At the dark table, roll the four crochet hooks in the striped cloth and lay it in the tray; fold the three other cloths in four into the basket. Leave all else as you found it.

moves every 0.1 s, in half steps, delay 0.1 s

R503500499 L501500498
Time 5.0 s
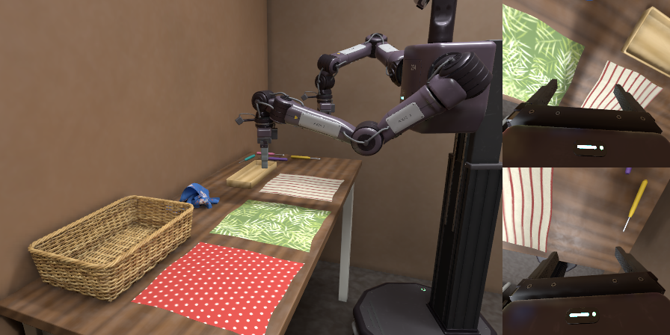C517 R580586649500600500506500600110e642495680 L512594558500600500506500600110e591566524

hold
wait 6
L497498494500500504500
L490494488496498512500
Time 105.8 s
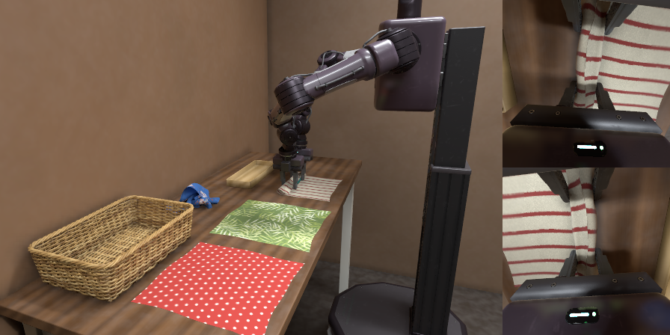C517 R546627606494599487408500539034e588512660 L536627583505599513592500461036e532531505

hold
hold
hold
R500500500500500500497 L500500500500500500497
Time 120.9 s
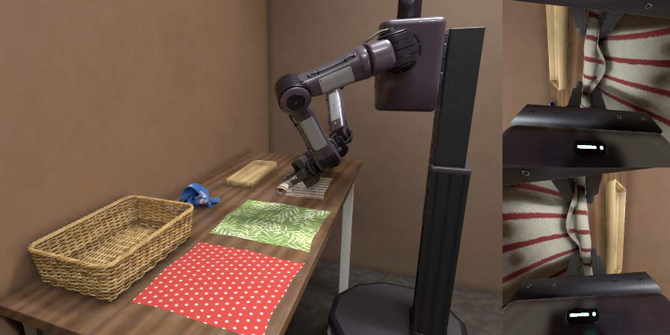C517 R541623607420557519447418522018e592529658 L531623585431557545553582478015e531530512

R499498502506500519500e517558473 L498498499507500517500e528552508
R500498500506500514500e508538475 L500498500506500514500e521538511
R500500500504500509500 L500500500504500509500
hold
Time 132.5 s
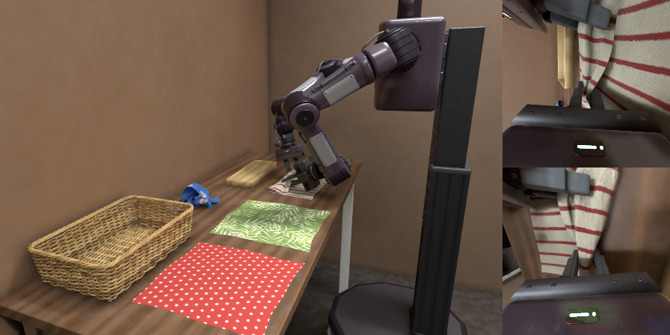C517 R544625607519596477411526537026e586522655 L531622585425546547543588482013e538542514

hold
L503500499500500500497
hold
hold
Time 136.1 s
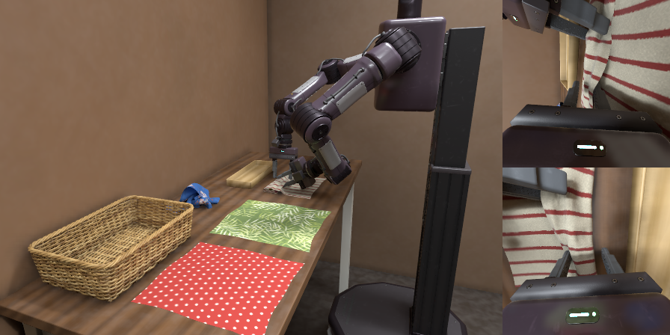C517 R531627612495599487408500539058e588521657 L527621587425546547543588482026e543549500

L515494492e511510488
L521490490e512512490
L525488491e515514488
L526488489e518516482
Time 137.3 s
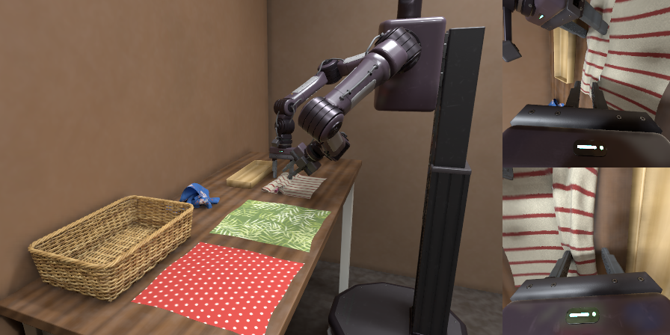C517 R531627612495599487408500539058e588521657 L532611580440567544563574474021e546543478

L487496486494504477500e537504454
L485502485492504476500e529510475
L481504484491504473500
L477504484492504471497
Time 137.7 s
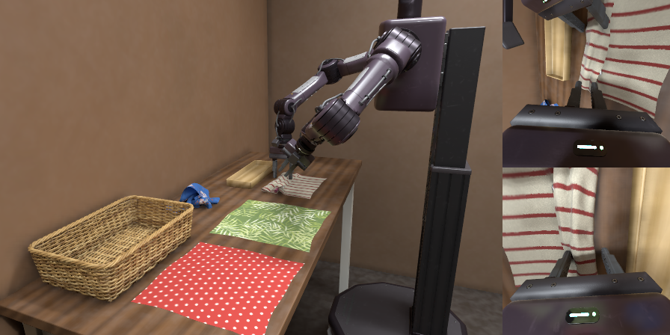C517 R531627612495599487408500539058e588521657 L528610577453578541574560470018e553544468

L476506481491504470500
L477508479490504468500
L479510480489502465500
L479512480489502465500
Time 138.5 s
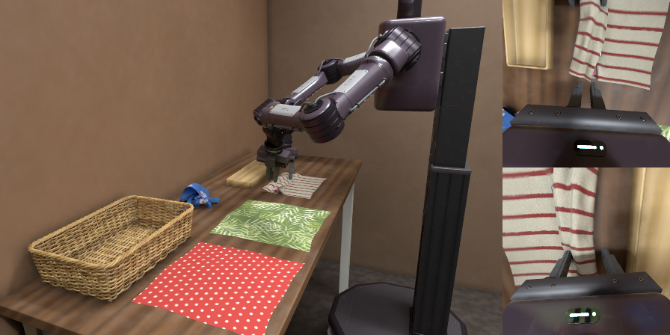C517 R531627612495599487408500539058e588521657 L518615569499595531591513462015e547544478

L491520491497500480500e480490526
L496520495497500489500e487492516
L501522498
L501522498
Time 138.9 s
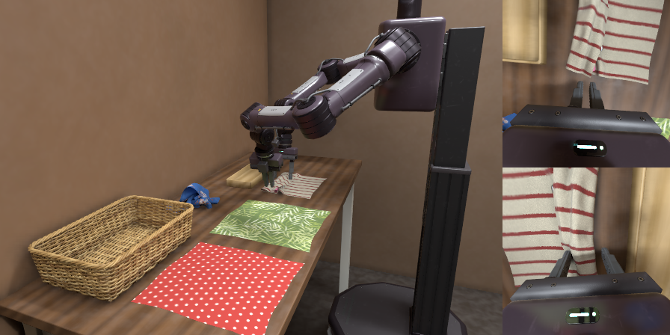C517 R531627612495599487408500539058e588521657 L516619567512595528592500461012e543543484

L500522500
L502524501
L504522500
L504518502
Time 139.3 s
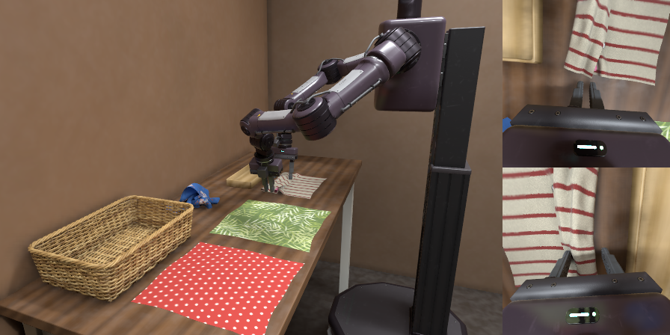C517 R531627612495599487408500539058e588521657 L516624567512595528592500461012e543544485

L502514501
L502510501
hold
hold
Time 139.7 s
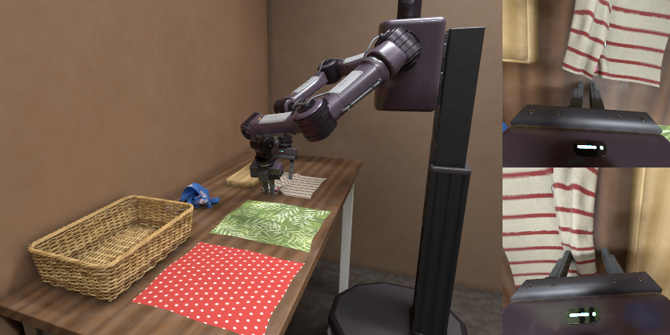C517 R531627612495599487408500539058e588521657 L516626567512595528592500461012e543545485

L501500498500500500506
L498502499
L495500502500500500520
L493500505
L490500506500500500516
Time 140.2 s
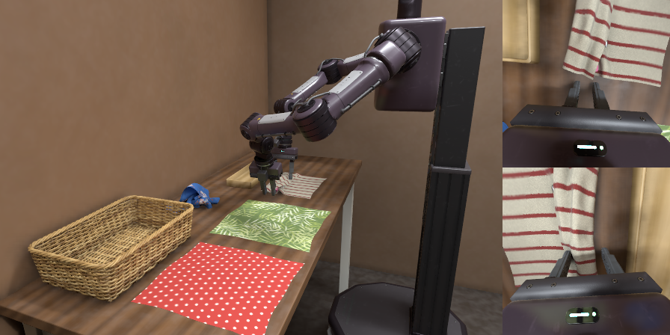C517 R531627612495599487408500539058e588521657 L515626567512595528592500461031e543545486

L488502505
L486502506500500500515
L487500507
L488500505502500501505
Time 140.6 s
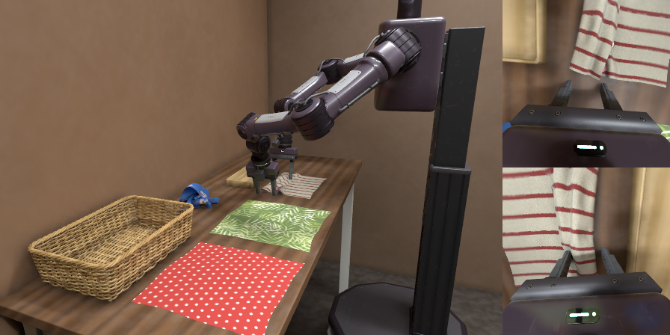C517 R531627612495599487408500539058e588521657 L512626569512595528592500461060e542545489

L491500504
L495500502
hold
hold
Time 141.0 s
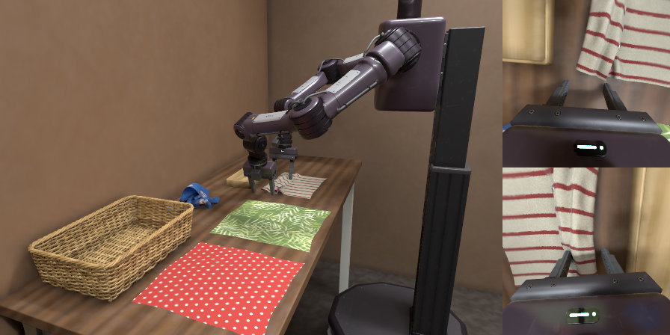C517 R531627612495599487408500539058e588521657 L510626570512595529592500461065e541544490

L503502504
L505502507
L506500510
L507500513
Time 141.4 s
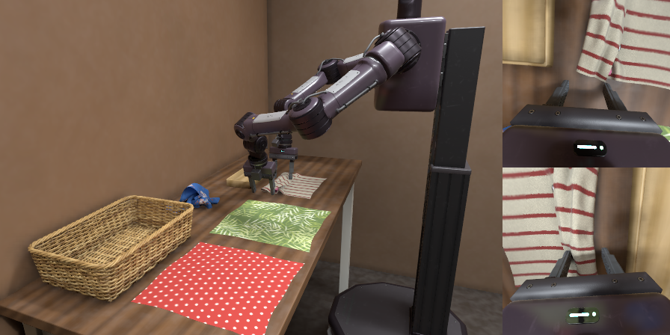C517 R531627612495599487408500539058e588521657 L510626571512595529592500461065e541545491

L508500515
L508502515
L508502515
L508500515
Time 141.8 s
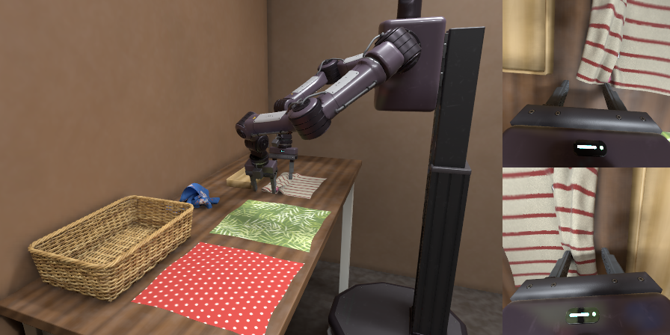C517 R531627612495599487408500539058e588521657 L512626574512595529592500461065e541545493

L509500514
L509500514
hold
L503500499
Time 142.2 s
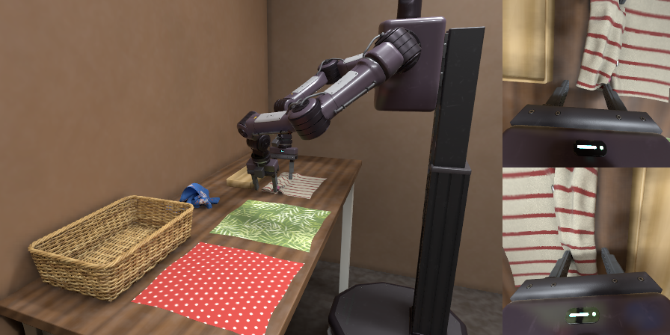C517 R531627612495599487408500539058e588521657 L513626577512595529592500461065e541546495

L498498487
L496496478
L493494474
L495494475500500500497
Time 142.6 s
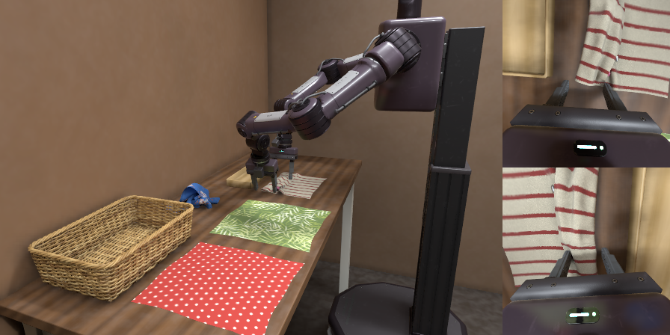C517 R531627612495599487408500539058e588521657 L512625574512595529592500461065e541545493

L502488479497500501500
L511482483495500502500
L518476487494500503500
L525474491492500503500e492482489
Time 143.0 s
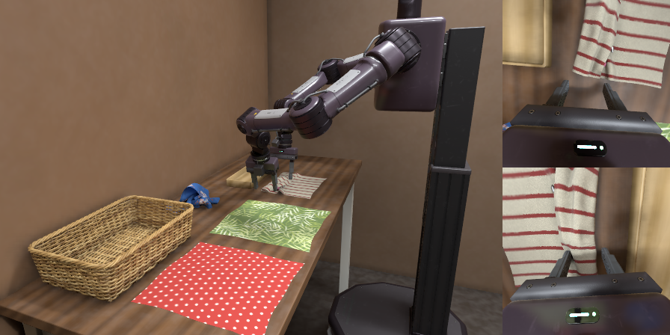C517 R531627612495599487408500539058e588521657 L513622570511596526592500461062e541544489

L529472492492500503497e486474493
L527472496492500503500e485472494
L521478495494500503497e488478496
L516484495495500502500e492484498
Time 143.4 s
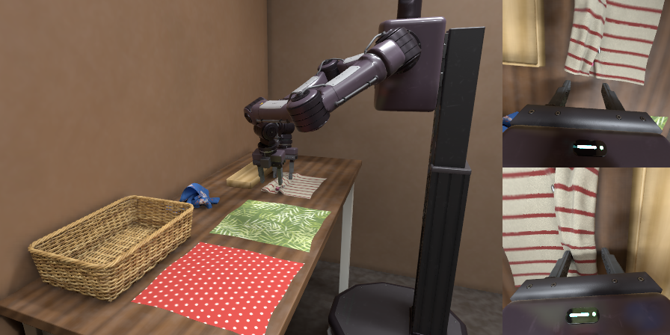C517 R531627612495599487408500539058e588521657 L518616568509597521592500461056e539539487

L511492497497500501497
hold
L503502499500500500497
hold
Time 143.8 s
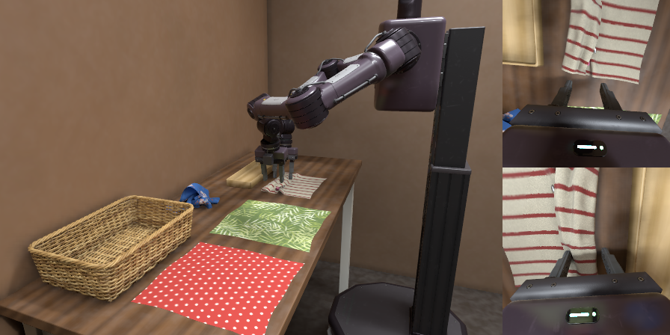C517 R531627612495599487408500539058e588521657 L520614568508598519592500461050e538537486

hold
R503496499 L504500500
R503490499 L511502501500500500497e496492500
R503482499 L517502502e494488499
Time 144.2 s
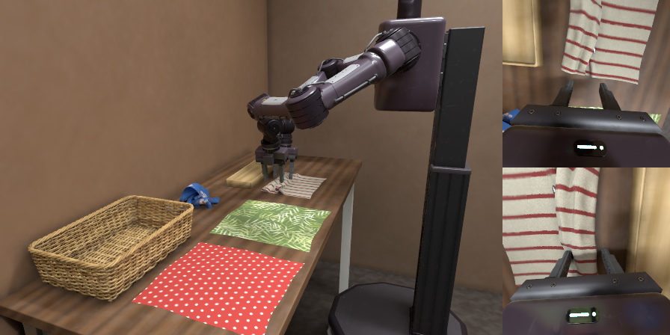C517 R531626612495599487408500539058e588521657 L520614568508598519592500461047e538537486

R504474500 L524502501500500500497e496490498
R504470500 L529502501e499494497
R507472499500500500497 L530502502500500500497e498496499
R518478496503500499500 L530504502497500501500e498498504
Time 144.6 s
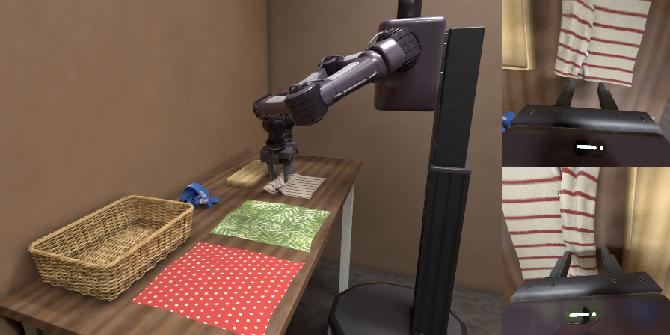C517 R532620612494599487408500539058e589518659 L525614568508598519592500461041e538535485

R528484494 L530506502495500502497e493492510
R539492491505500498500 L534506504494500503500e489488517
R551500488506500497500 L536506505491500504497e485486524
R557502487506500497497 L536506505488500505500e483486532
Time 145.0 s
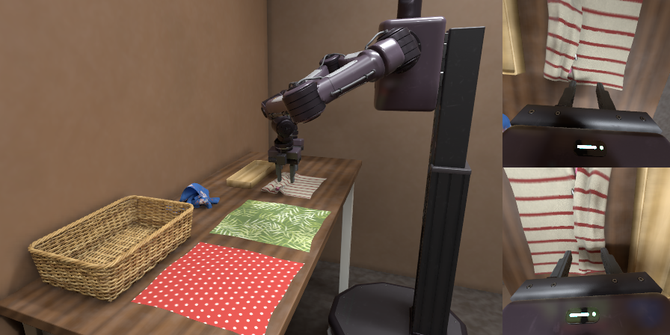C517 R539617610496599490408500539055e590515662 L532615569506599515592500461035e536533487

R558504487508500497500 L535508502488500505497e484486535
R558504487509500496497 L537508503489500503500e485484537
R557506487507500495500 L537508503489500503497e485484542
R554506487506500497497 L534508504491500504500e488486541
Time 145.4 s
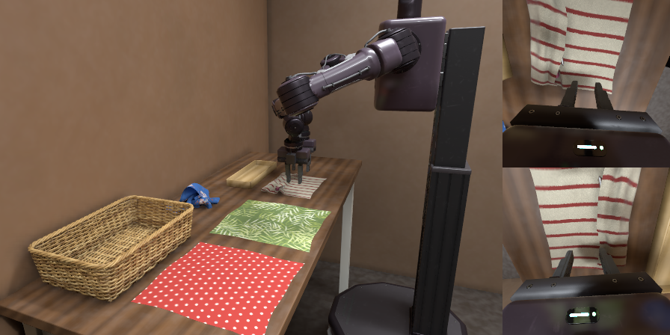C517 R551617607498600496408500539049e591516663 L540617570503600506592500461029e533530494

R551508488505500498500 L532510503491502504497e490486542
R545512487505500498497 L533514501494500503500e491486538
R538518488 L531518500496500503500e494490529
R531520489500500500497 L527520500e499500520
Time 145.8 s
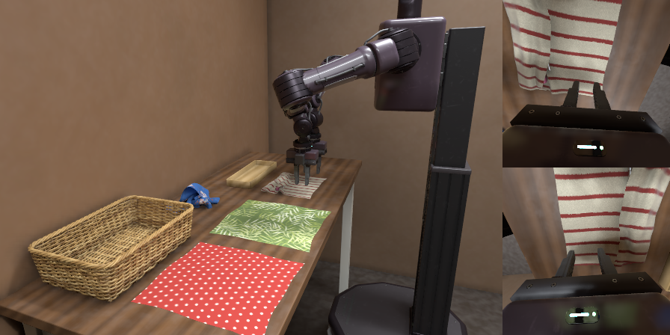C517 R561619604500600500408500539043e592517663 L547619570500600501592501461026e530527502

R525520491 L524520501
R520516492500500500497 L520516501
R512512495 L512512499
R506506497500500500497 L507508499
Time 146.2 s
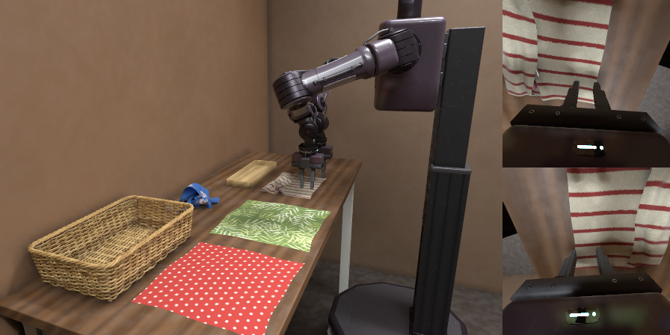C517 R566623603500600500408500539037e592520663 L551623571499600500592501461026e530528505

hold
R502502501500500500497
hold
R501502498500500500495
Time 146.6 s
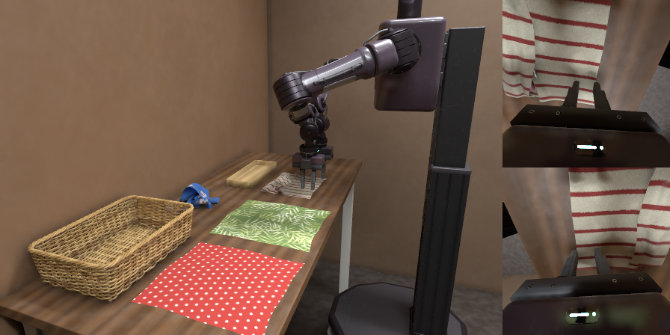C517 R567623602500600500408500539031e592521663 L552624571499600500592501461026e531528505

R501502498
R503504499 L501504498
R503508499 L501508498
R503512499 L503512499
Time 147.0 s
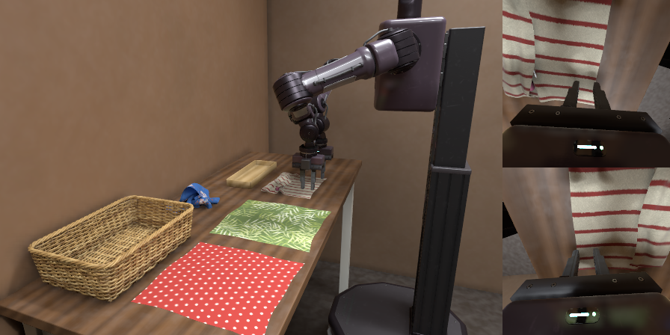C517 R567624602500600500408500539026e592521663 L552624571500600500592501461026e531528505

R503512499 L502512501
R503512499 L500512500
R503512499e496500495 L500512500
R503512499 L503512499
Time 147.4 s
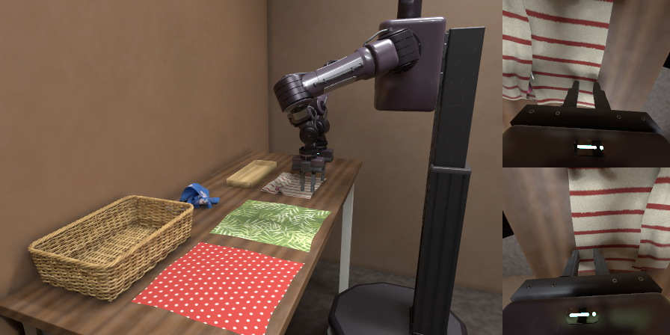C517 R567626602500600500408500539026e592522662 L552626571500600500592501461026e531529506

R501508498 L503510499
R503506499
hold
hold
R503504499500500500495 L502506501500500500495
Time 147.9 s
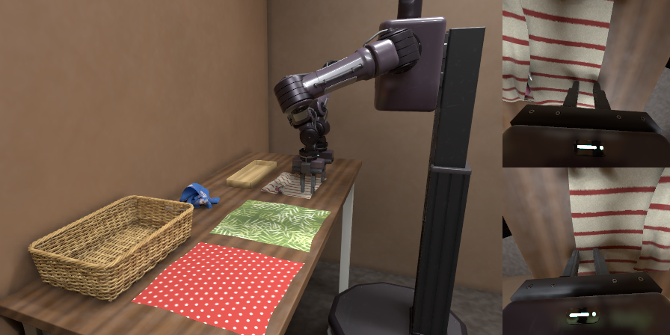C517 R567627602500600500408500539026e592522662 L552627571500600500592500461026e531530506

hold
hold
L501506498
L501506498500498500497
hold
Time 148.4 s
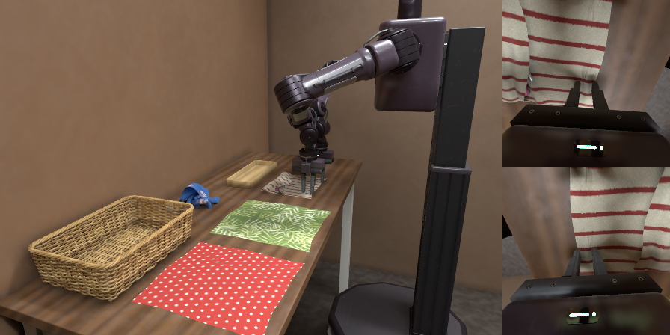C517 R567627602500600500408500539021e592522662 L552627571500600500592500461022e531530506

L500506500500500500500
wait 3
L501506498500500500503
hold
hold
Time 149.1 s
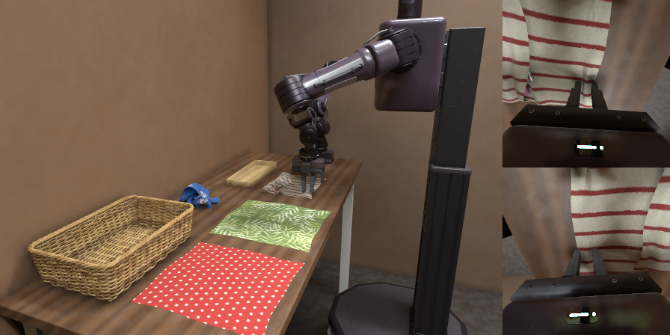C517 R567627602500600500408500539021e592522662 L552627571500600500592500461019e531530506

hold
L501506498500500500497
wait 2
L501506498499500502509
hold
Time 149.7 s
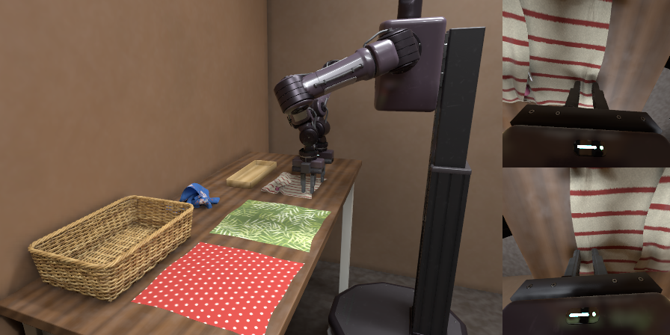C517 R567627602500600500408500539021e592522662 L552627571500600500592500461020e531530506

hold
hold
hold
hold
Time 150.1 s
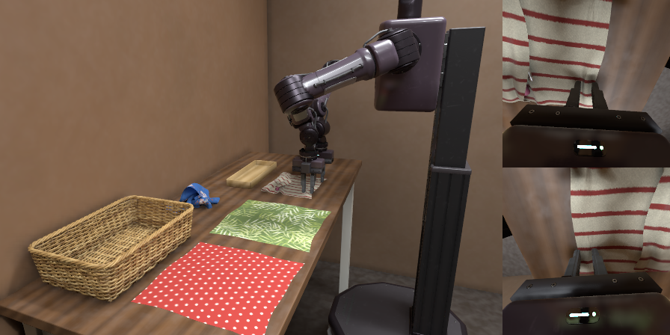C517 R567627602500600500408500539021e592522662 L552627571500600500592500461021e531530506

hold
hold
hold
hold
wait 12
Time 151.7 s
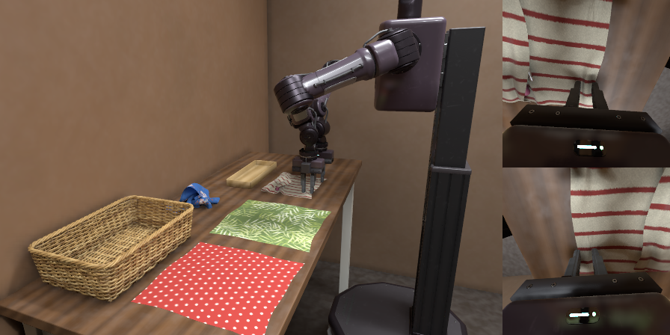C517 R567627602500600500408500539021e592522662 L552627571500600500592500461021e531530506

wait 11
R502504501500500500495 L501506498500500500495
hold
R503504499
R503504499500500500504
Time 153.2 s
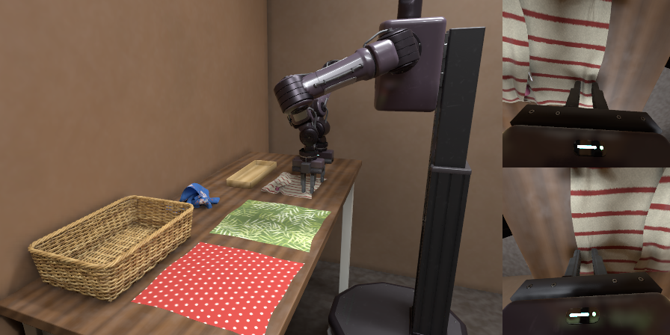C517 R567627602500600500408500539016e592522662 L552627571500600500592500461019e531530506

R503504499500500500509
hold
R502504501500500500496 L501506498500498500495
R503504499 L502506496
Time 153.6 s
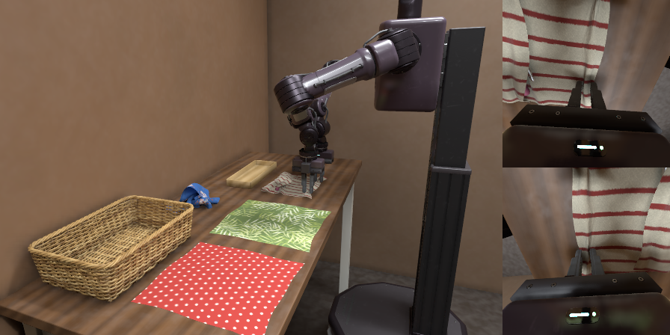C517 R567627602500600500408500539015e592522662 L552627571500600500592500461011e531530506

hold
hold
hold
hold
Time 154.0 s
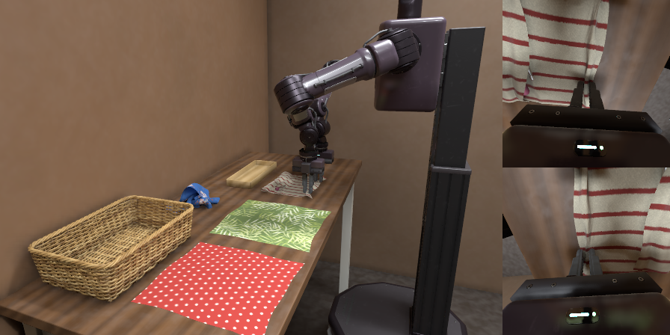C517 R567627602500600500408500539010e592522662 L552627571500600500592500461011e531530506

R503504499500500500497 L502506496500500500497
R504504500 L504506497
R504504500500500500497
hold
